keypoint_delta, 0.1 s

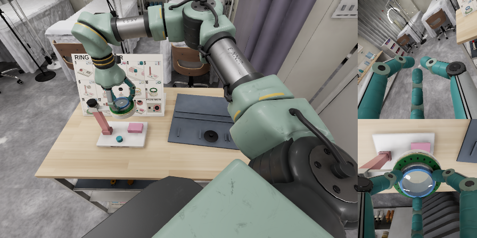R -215 402 440, 2 100 1, 85 -1 -53, 53, tips 0 -34 146, 29 18 146, -30 17 147. L -513 301 -205, -41 10 91, 90 18 39, 12, tips 0 14 147, 12 -7 146, -13 -7 146. Base. Head -40 49. Camera 1422, 0 75 66, 100 0 0

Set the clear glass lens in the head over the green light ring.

R500500500512500492487500508t500503500i495497499m505498499 L500500500504501502496499498t500500500i500500500m500500500 B500500500
